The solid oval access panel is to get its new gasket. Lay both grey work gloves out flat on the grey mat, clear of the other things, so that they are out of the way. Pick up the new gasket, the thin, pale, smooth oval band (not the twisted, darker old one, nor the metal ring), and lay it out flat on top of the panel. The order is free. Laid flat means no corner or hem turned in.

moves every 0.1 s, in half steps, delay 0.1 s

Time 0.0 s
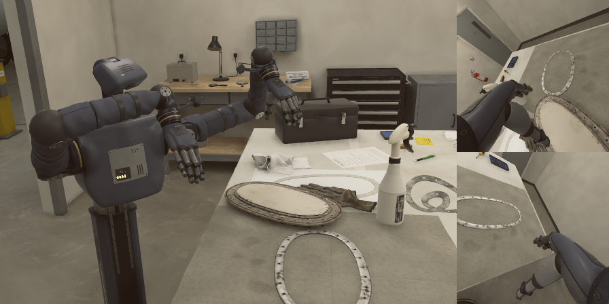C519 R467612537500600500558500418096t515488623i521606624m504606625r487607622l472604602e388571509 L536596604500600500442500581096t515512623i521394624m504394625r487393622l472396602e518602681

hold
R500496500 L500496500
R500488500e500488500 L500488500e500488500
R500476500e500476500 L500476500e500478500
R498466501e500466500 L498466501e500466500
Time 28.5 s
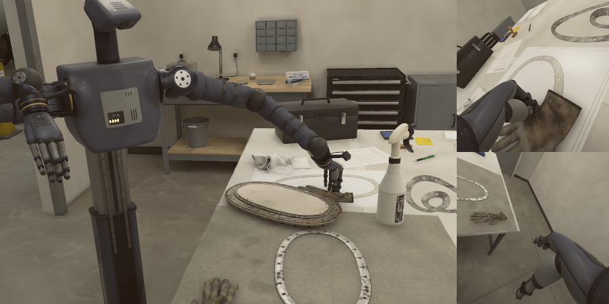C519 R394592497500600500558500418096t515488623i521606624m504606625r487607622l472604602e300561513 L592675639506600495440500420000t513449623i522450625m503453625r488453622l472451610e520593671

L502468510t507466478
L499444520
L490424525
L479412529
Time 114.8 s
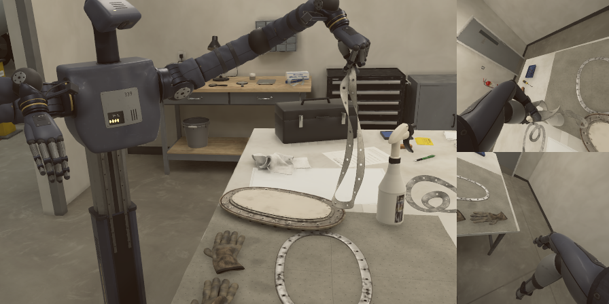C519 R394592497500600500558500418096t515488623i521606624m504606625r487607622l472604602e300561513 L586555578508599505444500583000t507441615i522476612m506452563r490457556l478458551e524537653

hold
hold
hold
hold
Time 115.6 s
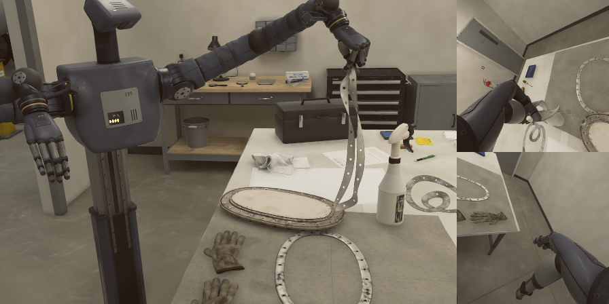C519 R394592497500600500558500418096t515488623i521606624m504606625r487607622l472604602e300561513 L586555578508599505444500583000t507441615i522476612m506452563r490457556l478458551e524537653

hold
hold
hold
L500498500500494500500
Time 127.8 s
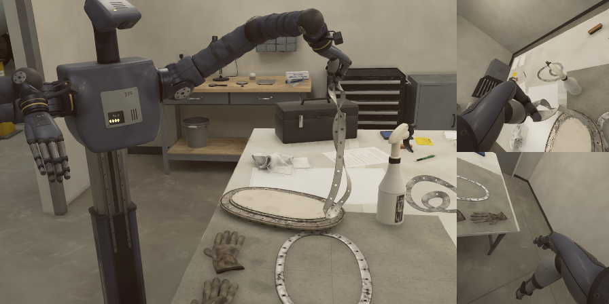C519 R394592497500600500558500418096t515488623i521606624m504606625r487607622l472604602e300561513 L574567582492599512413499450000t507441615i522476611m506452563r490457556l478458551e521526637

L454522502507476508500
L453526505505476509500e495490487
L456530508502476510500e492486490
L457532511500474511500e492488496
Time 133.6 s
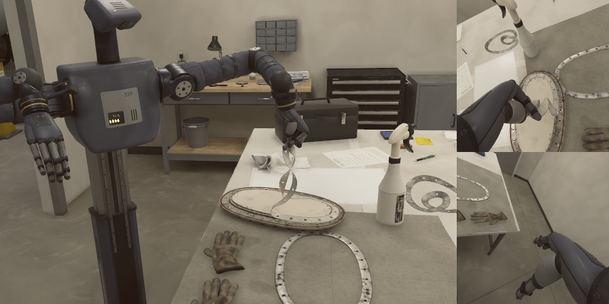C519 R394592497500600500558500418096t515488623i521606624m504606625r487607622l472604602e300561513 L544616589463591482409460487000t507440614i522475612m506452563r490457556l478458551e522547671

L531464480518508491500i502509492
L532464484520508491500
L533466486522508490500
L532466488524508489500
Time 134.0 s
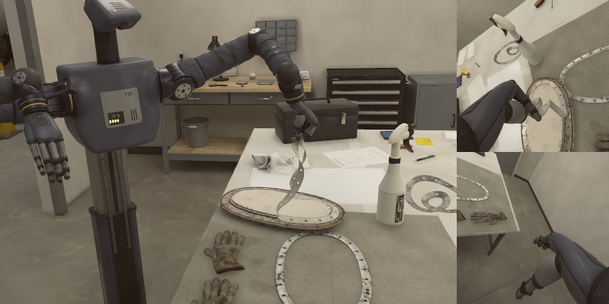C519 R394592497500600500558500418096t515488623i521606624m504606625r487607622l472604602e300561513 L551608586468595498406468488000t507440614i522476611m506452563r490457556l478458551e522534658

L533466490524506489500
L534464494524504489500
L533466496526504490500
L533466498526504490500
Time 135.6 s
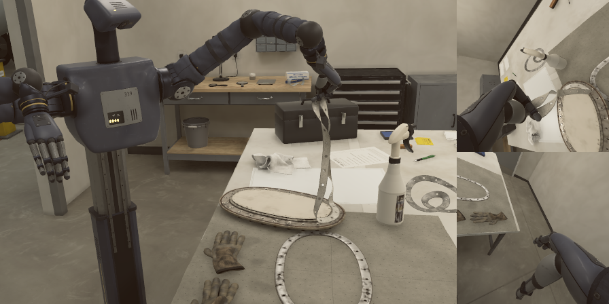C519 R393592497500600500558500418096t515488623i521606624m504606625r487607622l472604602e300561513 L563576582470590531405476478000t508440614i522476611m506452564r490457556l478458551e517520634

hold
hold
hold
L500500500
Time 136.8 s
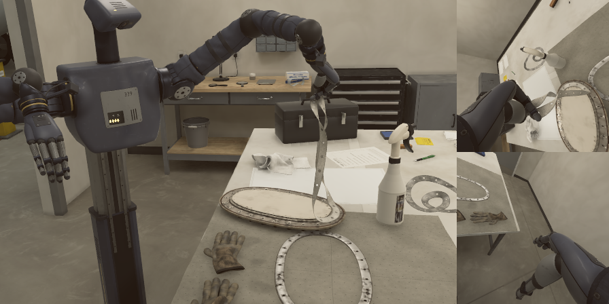C519 R394592497500600500558500418096t515488623i521606624m504606625r487607622l472604602e300561513 L563575582470590531405476478000t508440614i522476611m506452564r490457556l478458551e517520634

hold
Li503511490
hold
hold
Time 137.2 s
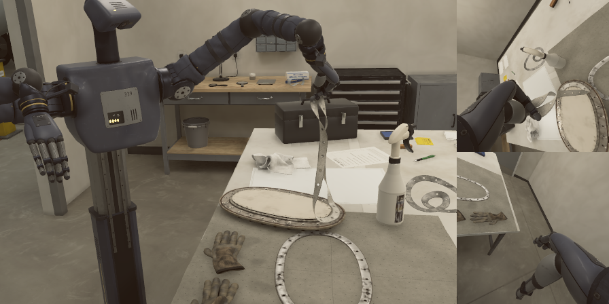C519 R394592497500600500558500418096t515488623i521606624m504606625r487607622l472604602e300561513 L563575582470590531405476478000t507440614i522475612m506452564r490457556l478458551e517520634

Li502509492
hold
hold
hold
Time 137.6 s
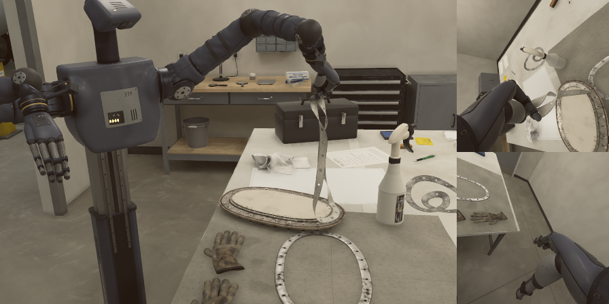C519 R394592497500600500558500418096t515488623i521606624m504606625r487607622l472604602e300561513 L563575582470590531405476478000t508440614i522476611m506452564r490457556l478458551e517520634

hold
hold
hold
hold
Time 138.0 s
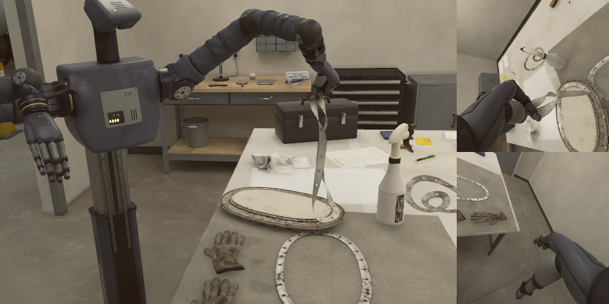C519 R394592497500600500558500418096t515488623i521606624m504606625r487607622l472604602e300561513 L563575582470590531405476478000t508440614i522476611m506452564r490457556l478458551e517520634

hold
hold
hold
hold
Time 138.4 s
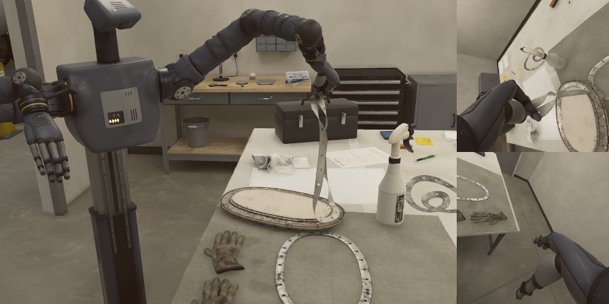C519 R394592497500600500558500418096t515488623i521606624m504606625r487607622l472604602e300561513 L563575582470590531405476478000t508440614i522476611m506452564r490457556l478458551e517520634

hold
hold
hold
hold
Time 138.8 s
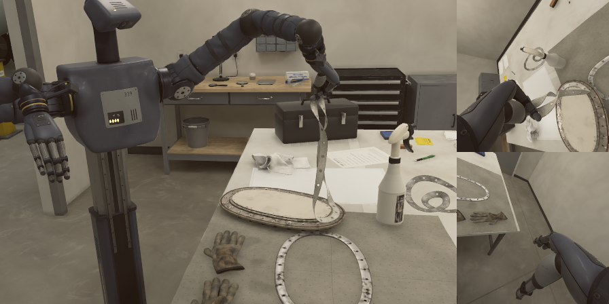C519 R394592497500600500558500418096t515488623i521606624m504606625r487607622l472604602e300561513 L563575582470590531405476478000t508440614i522476611m506452564r490457556l478458551e517520634

hold
hold
hold
hold
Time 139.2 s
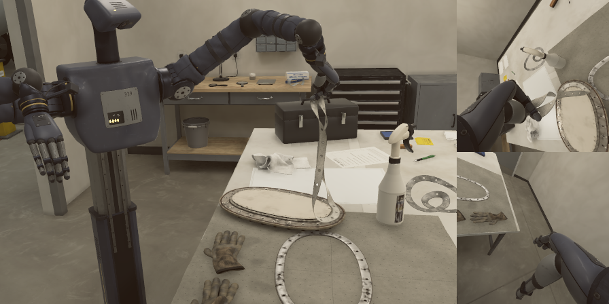C519 R394592497500600500558500418096t515488623i521606624m504606625r487607622l472604602e300561513 L563575582470590531405476478000t508440614i522476611m506452564r490457556l478458551e517520634

hold
hold
hold
L493490498506494511500
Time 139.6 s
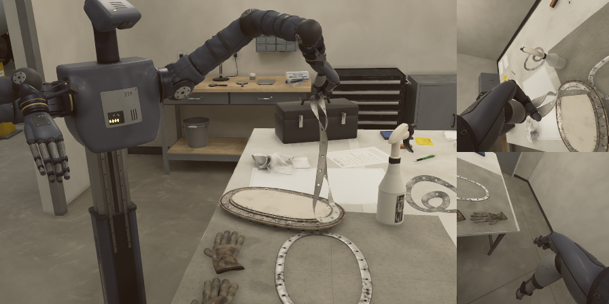C519 R394592497500600500558500418096t515488623i521606624m504606625r487607622l472604602e300561513 L563575582470590531405476478000t508440614i522476611m506452564r490457556l478458551e517520634

L486484497509488520500
L482502496508488523500
L481526501506492521500
L484540508504494516500
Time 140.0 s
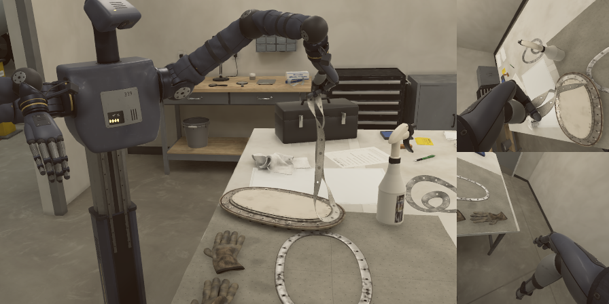C519 R393592496500600500558500418096t515488623i521606624m504606625r487607622l472604602e300561513 L559575582456583533411465470000t508440614i522476611m506452564r490457556l478458551e518522628

L487546516502498510500
L488546519502500506500
L488544519501500504500
L486542520
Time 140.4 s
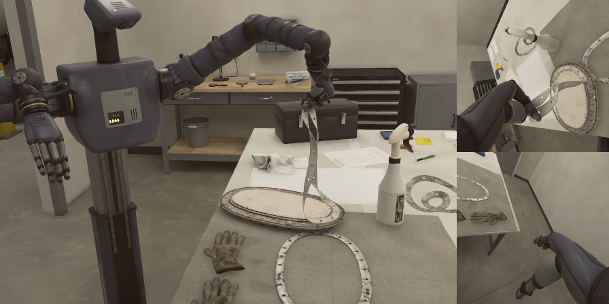C519 R394592497500600500558500418096t515488623i521606624m504606625r487607622l472604602e300561513 L556585585449579534415459468000t508440614i522476611m506452564r490457556l478458551e520525631

L486542520
L487542522
L487542524501498502500
L486540525
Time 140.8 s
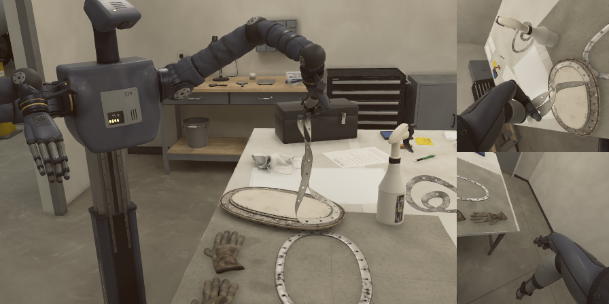C519 R393592496500600500558500418096t515488623i521606624m504606625r487607622l472604602e300561513 L553594589449579534415459468000t508440614i522476611m506452564r490457556l478458551e522528636

L484540527
L484538527
L483536528
L483536528
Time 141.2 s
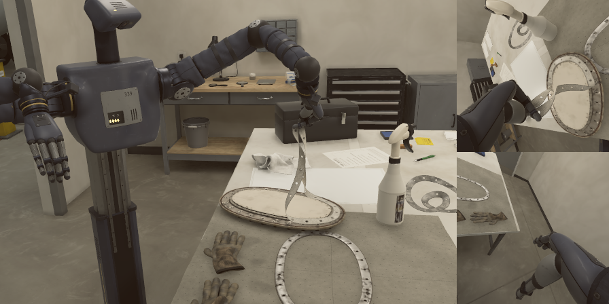C519 R394592497500600500558500418096t515488623i521606624m504606625r487607622l472604602e300561513 L550603595448579534415458467000t508440614i522476611m506452564r490457556l478458551e523530643

L483536530503500501500
L483534528
L483532528i502509493
L484528525
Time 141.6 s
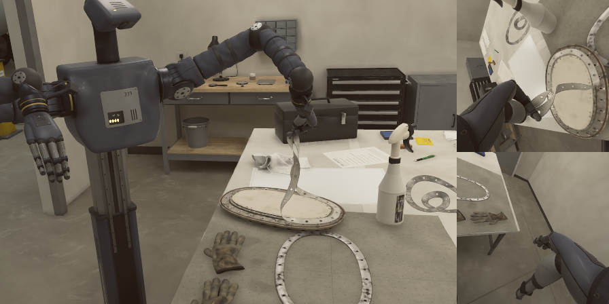C519 R394592497500600500558500418096t515488623i521606624m504606625r487607622l472604602e300561513 L546610601448578535416458467000t508440614i522476611m506452564r490457556l478458551e524533648

L487522522500498500500
L492512512i503511490
L497504503
hold
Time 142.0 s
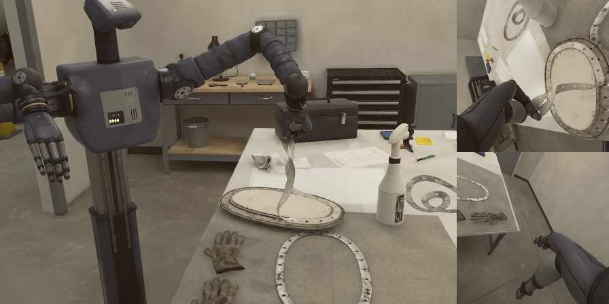C519 R394592497500600500558500418096t515488623i521606624m504606625r487607622l472604602e300561513 L543614605447578534416458466000t507440614i522475612m506452564r490457556l478458551e524535651

Li502509492
hold
hold
hold
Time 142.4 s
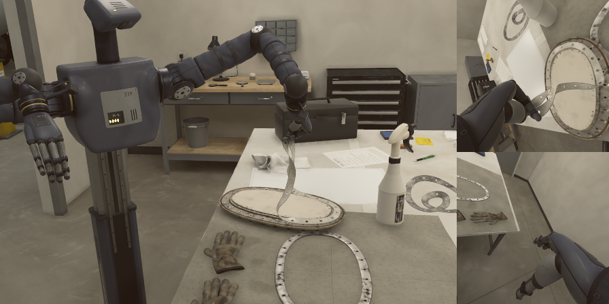C519 R394592497500600500558500418096t515488623i521606624m504606625r487607622l472604602e300561513 L543614605447578534416458466000t508440614i522476611m506452564r490457556l478458551e524535651

hold
hold
hold
hold
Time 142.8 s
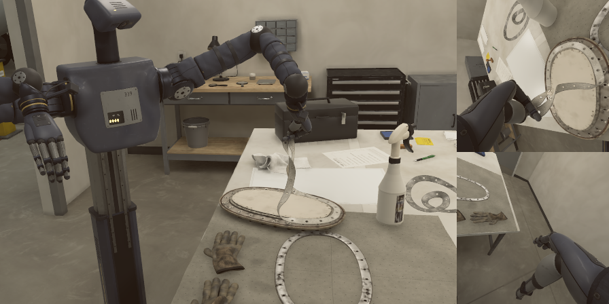C519 R394592497500600500558500418096t515488623i521606624m504606625r487607622l472604602e300561513 L543614605447578534416458466000t508440614i522476611m506452564r490457556l478458551e524535651

hold
hold
hold
hold
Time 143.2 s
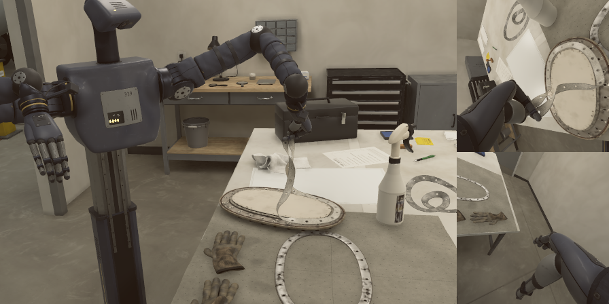C519 R394592497500600500558500418096t515488623i521606624m504606625r487607622l472604602e300561513 L543614605447578534416458466000t508440614i522476611m506452564r490457556l478458551e524535651

hold
hold
hold
hold
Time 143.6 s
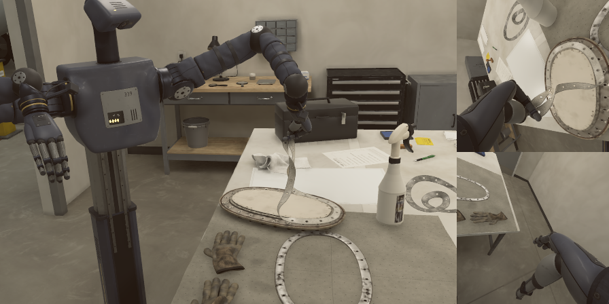C519 R394592497500600500558500418096t515488623i521606624m504606625r487607622l472604602e300561513 L543614605447578534416458466000t508440614i522476611m506452564r490457556l478458551e524535651

hold
hold
hold
hold
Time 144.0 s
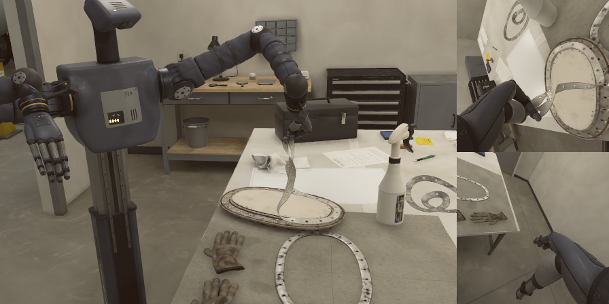C519 R394592497500600500558500418096t515488623i521606624m504606625r487607622l472604602e300561513 L543614605447578534416458466000t508440614i522476611m506452564r490457556l478458551e524535651

hold
hold
hold
hold
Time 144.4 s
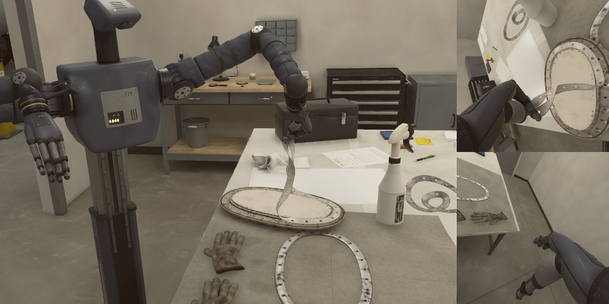C519 R394592497500600500558500418096t515488623i521606624m504606625r487607622l472604602e300561513 L543614605447578534416458466000t508440614i522476611m506452564r490457556l478458551e524535651

hold
hold
hold
hold
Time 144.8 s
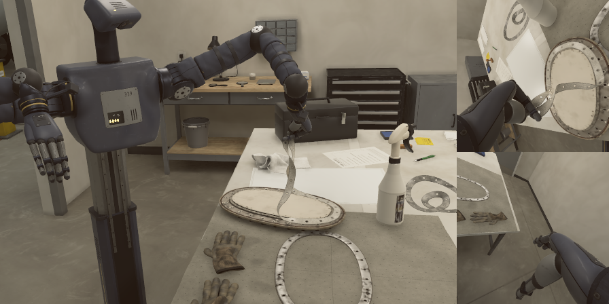C519 R394592497500600500558500418096t515488623i521606624m504606625r487607622l472604602e300561513 L543614605447578534416458466000t508440614i522476611m506452564r490457556l478458551e524535651

hold
hold
hold
hold
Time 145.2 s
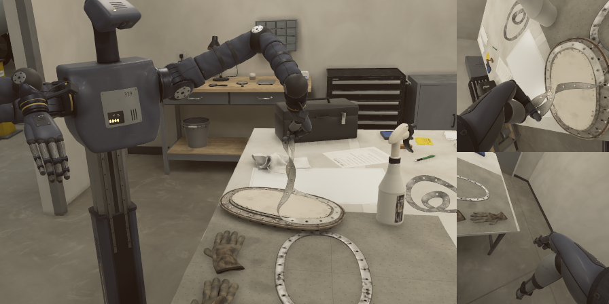C519 R394592497500600500558500418096t515488623i521606624m504606625r487607622l472604602e300561513 L543614605447578534416458466000t508440614i522476611m506452564r490457556l478458551e524535651

hold
hold
hold
hold
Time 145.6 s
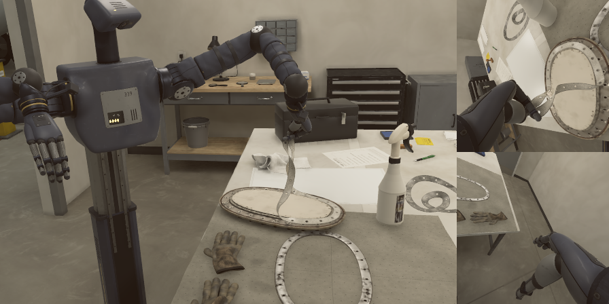C519 R394592497500600500558500418096t515488623i521606624m504606625r487607622l472604602e300561513 L543614605447578534416458466000t508440614i522476611m506452564r490457556l478458551e524535651

hold
hold
hold
hold
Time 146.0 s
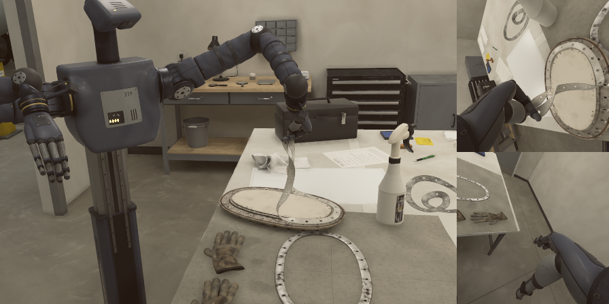C519 R394592497500600500558500418096t515488623i521606624m504606625r487607622l472604602e300561513 L543614605447578534416458466000t508440614i522476611m506452564r490457556l478458551e524535651

hold
hold
hold
L484500504505504496500
L470500507507508491500
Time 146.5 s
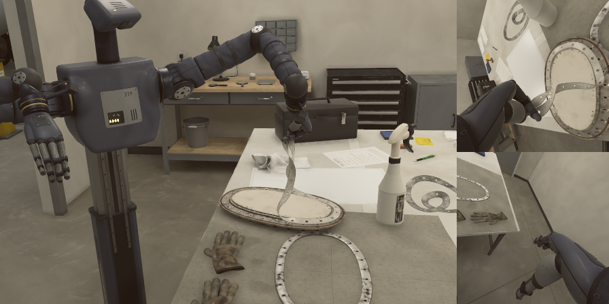C519 R394592497500600500558500418096t515488623i521606624m504606625r487607622l472604602e300561513 L543614605448578535416458466000t508440614i522476611m506452564r490457556l478458551e524534651

L461502510507512489500
L455506510507516489500e496496508
L455512512506520487500i502509493
L460516513502524489500
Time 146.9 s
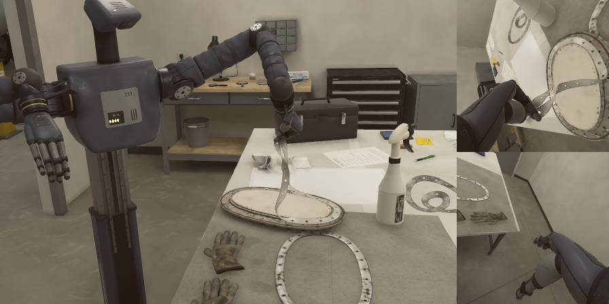C519 R393592497500600500558500418096t515488623i521606624m504606625r487607622l472604602e300561513 L535616607459580544409468473000t508440614i522476611m506452564r490457556l478458551e523533652

L462522514501526491500
L465528515500526494500i503511490
L471532515496524495500
L476534515493522498500
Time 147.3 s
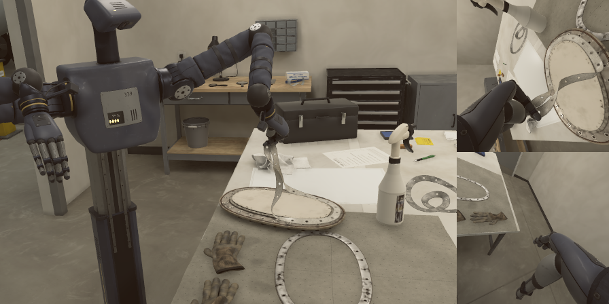C519 R394592497500600500558500418096t515488623i521606624m504606625r487607622l472604602e300561513 L527621610473582551404474492000t507440614i522475612m506452564r490457556l478458551e523534654

L478536517491520499500i502509492
L481538518491516499500
L484540519491512499500
L485540516489508500500
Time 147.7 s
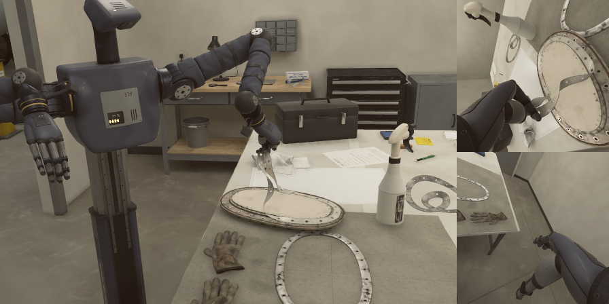C519 R394592497500600500558500418096t515488623i521606624m504606625r487607622l472604602e300561513 L523629614481585548403475506000t508440614i522476611m506452564r490457556l478458551e523540660

L487538516490506502500
L488534515490504502500
L490530514490500502500
L492526512492498501500
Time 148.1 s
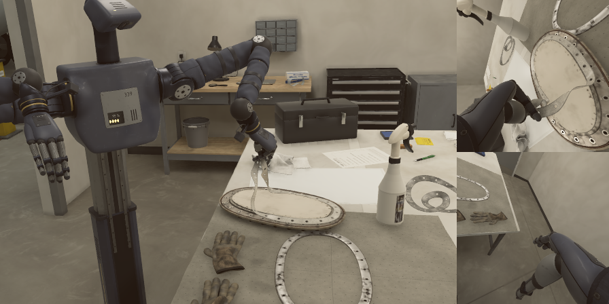C519 R394592497500600500558500418096t515488623i521606624m504606625r487607622l472604602e300561513 L520637617482589542404475512000t508440614i522476611m506452564r490457556l478458551e523547668

L494516507
hold
hold
hold
